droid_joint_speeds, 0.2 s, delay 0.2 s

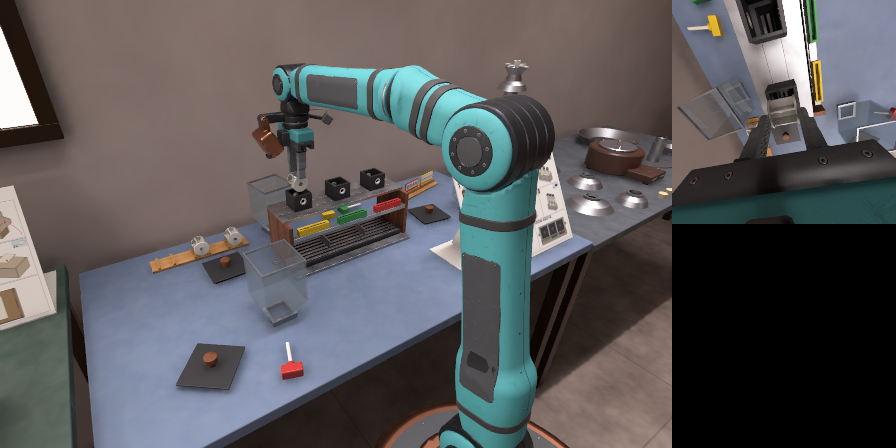R joints 10 5 89 2 85 -86, 707 -106 264, 1 3 -100, -97 25 0, 39. Base. Camera -47 526 668, 60 -62 -50, -72 -69 -1

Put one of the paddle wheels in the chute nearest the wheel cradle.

[0.02, 0.00, 0.14, 0.04, -0.14, -0.07, 1.00, 0.000, 0.000, 0.00]
